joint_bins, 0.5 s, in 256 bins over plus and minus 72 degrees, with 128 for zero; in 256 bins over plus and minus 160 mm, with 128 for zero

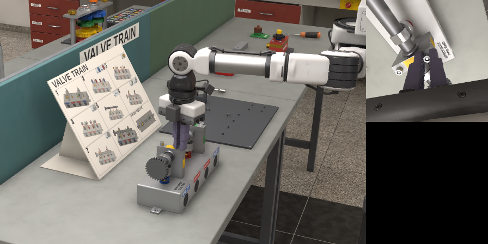R joints -94 102 92 87 -102 -89 -65, 605 432 1014, 0 0 -100, -95 31 0, 9. Torso joints 686. Base. Camera 146 1753 1671, 30 -87 -39, -94 -34 3

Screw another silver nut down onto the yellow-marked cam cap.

128 124 124 128 131 124 230 1 128 128 128 128
